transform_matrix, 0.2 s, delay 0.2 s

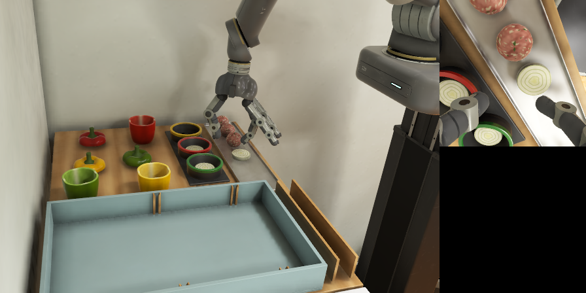R 443 -183 73, 6 8 -100, -86 52 -1, 56, tips 0 -41 176, 30 125 157, 0 38 178, -30 124 157. Camera 835 862 596, -29 -84 -45, -95 29 7
matrix: -0.513 -0.856 0.057 0.443 -0.853 0.516 0.080 -0.183 -0.098 -0.007 -0.995 0.073; gripper: 0.056; thumb: 0.000 -0.041 0.176; index: 0.030 0.125 0.157; middle: 0.000 0.038 0.178; ring: -0.030 0.124 0.157

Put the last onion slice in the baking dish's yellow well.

matrix: -0.563 -0.820 0.099 0.410 -0.808 0.572 0.139 -0.174 -0.171 -0.002 -0.985 0.052; gripper: 0.055; thumb: 0.000 -0.040 0.176; middle: 0.000 0.037 0.178
